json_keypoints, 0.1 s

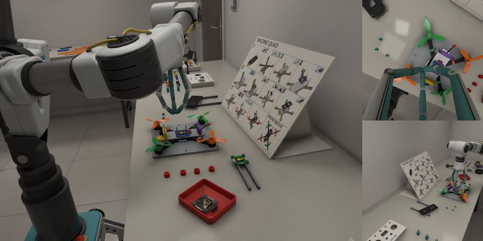R 511 -39 83, 1 -3 -100, 1 -100 3, 4, tips 0 -8 198, 8 4 199, -7 4 199. Base. Camera 468 -860 428, 7 90 -42, 99 -11 -8
{"arm": {"points": [510.2, -35.5, 203.4, 510.9, -26.9, 83.1, 511.1, -50.8, 83.8], "thumb": [0.0, -8.0, 198.4], "index": [7.7, 4.4, 198.9], "middle": [-6.9, 4.4, 198.9]}, "base": [0.0, 0.0, 0.000]}

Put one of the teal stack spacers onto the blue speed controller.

{"arm": {"points": [509.8, -68.6, 186.3, 510.0, -62.8, 66.0, 510.2, -82.8, 66.7], "thumb": [0.0, -4.0, 197.4], "index": [0.4, 0.6, 196.1], "middle": [-0.9, -0.6, 196.9]}, "base": [-0.1, 0.1, 0.000]}
